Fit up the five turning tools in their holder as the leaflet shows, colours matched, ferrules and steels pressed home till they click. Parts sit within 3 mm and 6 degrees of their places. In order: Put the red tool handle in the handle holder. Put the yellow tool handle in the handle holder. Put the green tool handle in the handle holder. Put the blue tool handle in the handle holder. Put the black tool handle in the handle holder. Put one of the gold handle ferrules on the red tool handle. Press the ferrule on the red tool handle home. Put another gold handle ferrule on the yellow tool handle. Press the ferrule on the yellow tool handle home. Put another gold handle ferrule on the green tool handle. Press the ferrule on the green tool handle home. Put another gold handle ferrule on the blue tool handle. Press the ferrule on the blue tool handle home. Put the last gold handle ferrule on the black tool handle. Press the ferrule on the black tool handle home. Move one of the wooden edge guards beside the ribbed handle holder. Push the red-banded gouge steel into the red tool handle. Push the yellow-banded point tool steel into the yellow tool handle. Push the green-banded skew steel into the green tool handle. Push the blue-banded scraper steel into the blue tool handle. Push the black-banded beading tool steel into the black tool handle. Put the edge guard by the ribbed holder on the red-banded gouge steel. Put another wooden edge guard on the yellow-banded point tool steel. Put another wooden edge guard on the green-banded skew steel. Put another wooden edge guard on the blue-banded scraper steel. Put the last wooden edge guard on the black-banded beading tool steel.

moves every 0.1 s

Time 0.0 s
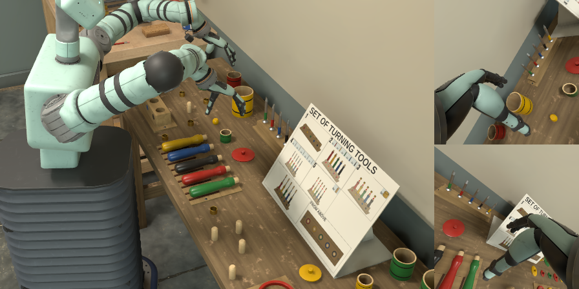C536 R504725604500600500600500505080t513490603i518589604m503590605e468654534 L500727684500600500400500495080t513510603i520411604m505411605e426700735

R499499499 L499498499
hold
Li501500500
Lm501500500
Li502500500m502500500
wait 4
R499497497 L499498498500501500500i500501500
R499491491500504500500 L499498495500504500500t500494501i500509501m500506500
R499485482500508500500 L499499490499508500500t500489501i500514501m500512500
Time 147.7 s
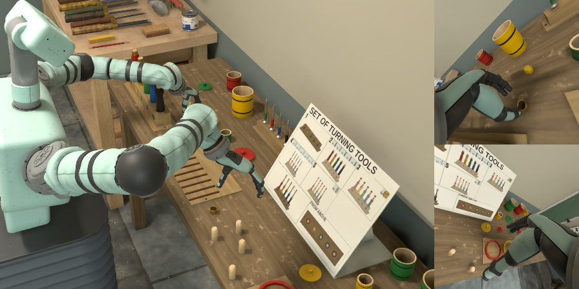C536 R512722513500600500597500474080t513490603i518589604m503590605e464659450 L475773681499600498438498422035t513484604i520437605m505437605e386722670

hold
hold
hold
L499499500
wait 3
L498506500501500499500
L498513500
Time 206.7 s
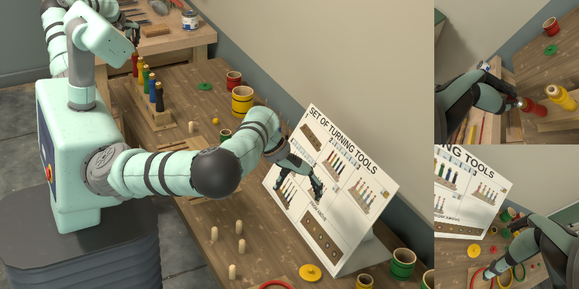C536 R546722511500600501596500473080t513490603i518589604m503590605e497659450 L419739747499600505432503427000t512468604i521456605m505457604e373674667

hold
L499505501498501500500
L499501502497501500500t502490496i498505498m500503499
L500500502t502495498i499501499m500499500
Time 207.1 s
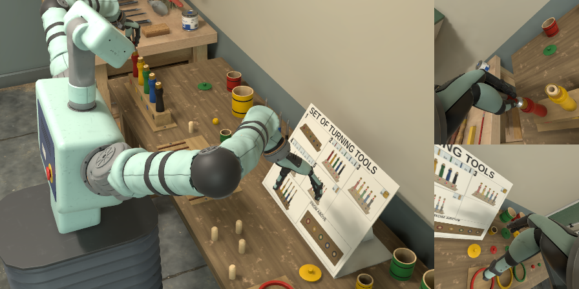C536 R546722511500600500596500473080t513490603i518589604m503590605e497659450 L419738748499600503432502427000t512468604i521456605m505457604e374674668

L499500500499500500500t501504500i500493500m501491501
Lt501510500i500488500m501486501
Lt501511501i500487501m501486502
Lt500510501i499490500m500490501
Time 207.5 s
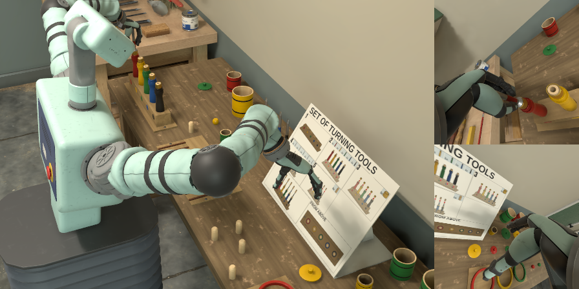C536 R546722512500600500596500473080t513490603i518589604m503590605e497659450 L419738748498600503432501427016t513475604i521446605m505445605e374674668

Lt500504501i499496500m500497501
hold
L499498499m500501500
L499489499
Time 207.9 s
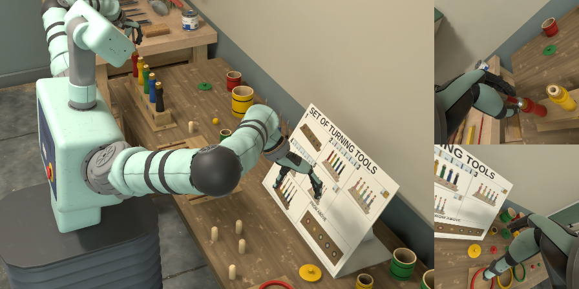C536 R546722512500600500596500473080t513490603i518589604m503590605e497659449 L419738748499600502432501427024t513479605i520442605m505442606e374674667

L499478499
L499470499
L499467498
L500466498
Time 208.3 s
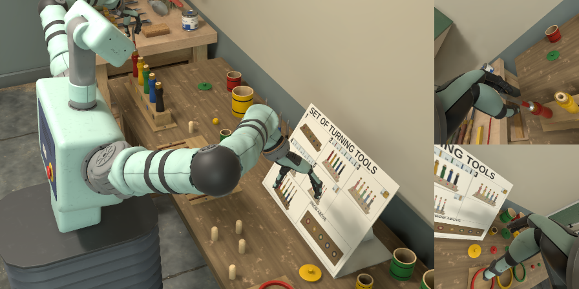C536 R546722512500600500596500473080t513490603i518589604m503590605e497659449 L419725748499600503432501427024t513479605i520442605m505442606e373670666

L501465497500501500500
L508463491500504500500
L518463483500507500500
L529472474499509500500
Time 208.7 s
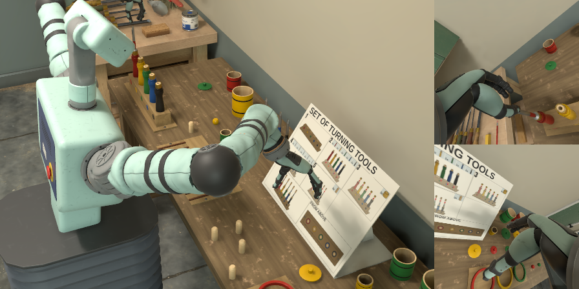C536 R546722512500600500596500473080t513490603i518589604m503590605e497659450 L425711743499600502426501432024t513479605i520442605m505442606e372667664

L536483467499509500500
L539491465500509500500e499500499
L541496464500509499500
L541500464499508499500
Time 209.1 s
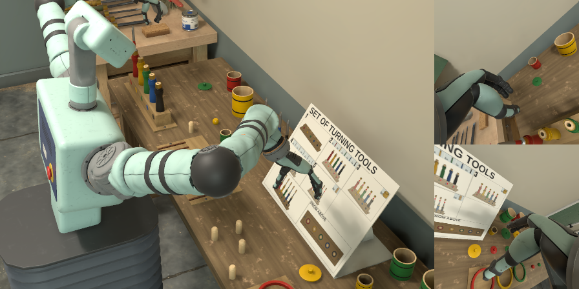C536 R546722512500600500596500473080t513490603i518589604m503590605e497659449 L443708728499600503418500443024t513479605i520442605m505442606e371666663

L540502464499508500500
L540504464499508500500
L540506464499507499500
L540507465499507499500
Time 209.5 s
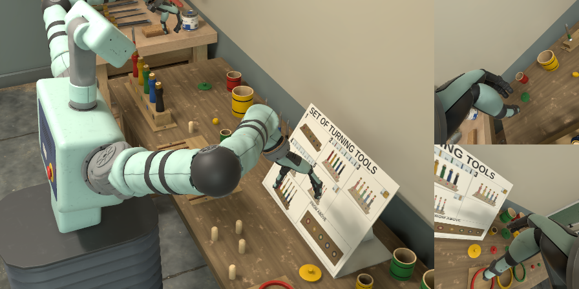C536 R546722512500600500596500473080t513490603i518589604m503590605e497659449 L461710712498600502412500452024t513479605i520442605m505442606e375670666

L540507465499507499500
L540508465499507499500
L539509465499507500500
L539509465500507500500
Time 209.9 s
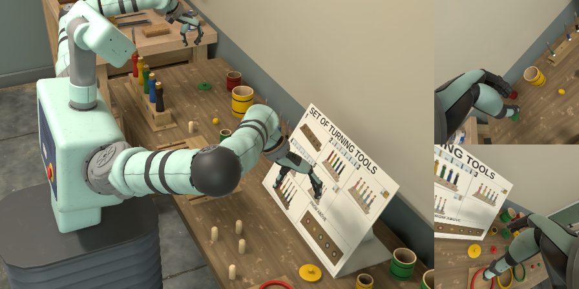C536 R546722512500600500596500473080t513490603i518589604m503590605e497659449 L479715697498600501408499462024t513479605i520442605m505442606e385681673

L539509464500507499500e534522510
L539510465500507499500e535519507
L539510465500507499500
L539511465499507499500
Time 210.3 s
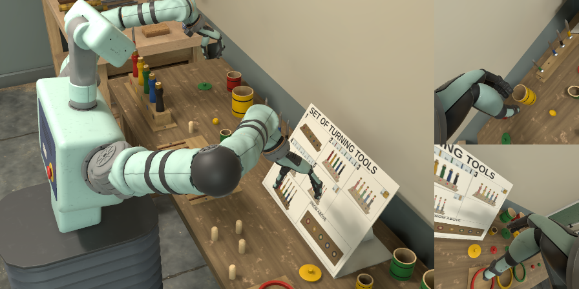C536 R546722512500600500596500473080t513490603i518589604m503590605e497659449 L497720682499600501404499472024t513479605i520442605m505442606e400690676

L539512465499507500500
L539512465500507500500
L538512466500506499500
L538513466500506499500
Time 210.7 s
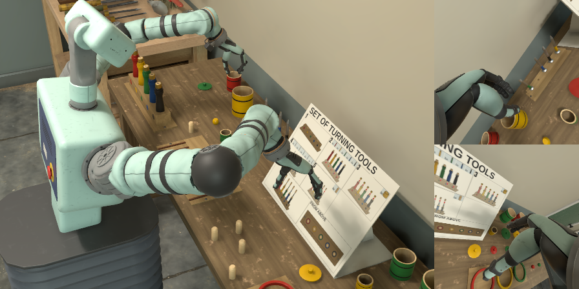C536 R546722512500600500596500473080t513490603i518589604m503590605e497659449 L515726666499600500402499481024t513479605i520442605m505442606e419698674

L538513466500507499500
L538513466500507499500
L537513467500507499500
L537514467500507499500
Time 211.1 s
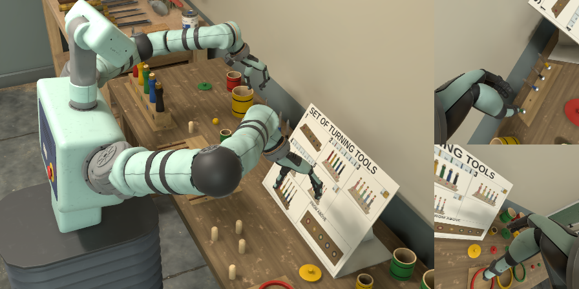C536 R546722511500600500596500473080t513490603i518589604m503590605e497659449 L532732651499600500400499492024t513479605i520442605m505442606e437703667

L538515467500507499500
L538515467499508499500
L537516468499508499500
L536517468500508499500
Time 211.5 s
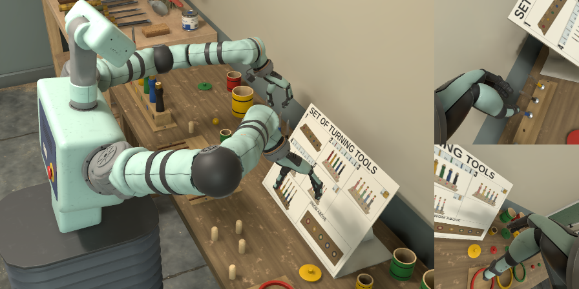C536 R546722511500600500596500473080t513490603i518589604m503590605e497659449 L549740636498600499400498505024t513479605i520442605m505442606e453707654

L533516471500508499500
L525514478500508499500
L515511486500507499500
L506506495
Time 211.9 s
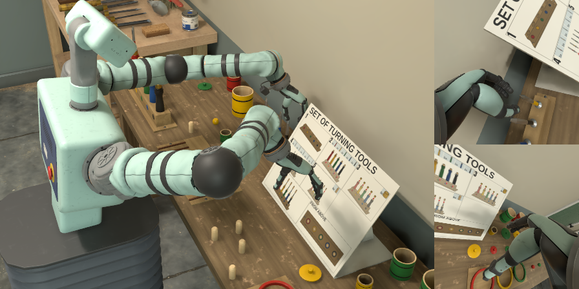C536 R546722511500600500596500473080t513490603i518589604m503590605e497659449 L560746627498600499401498516024t513479605i520442605m505442606e464709640

hold
L498499502500500499500
hold
hold
hold
